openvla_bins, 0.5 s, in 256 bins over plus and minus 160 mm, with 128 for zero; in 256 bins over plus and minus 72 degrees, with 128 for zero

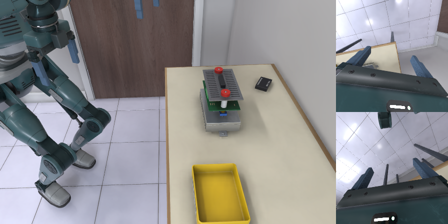R -295 -118 718, 3 75 66, 41 -61 67, 110. L -67 -354 889, 3 75 66, 41 -61 68, 110. Base. Camera 1325, -3 -75 -66

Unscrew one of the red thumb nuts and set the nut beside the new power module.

128 128 128 128 128 128 255 128 128 128 128 128 128 255 233 93 115
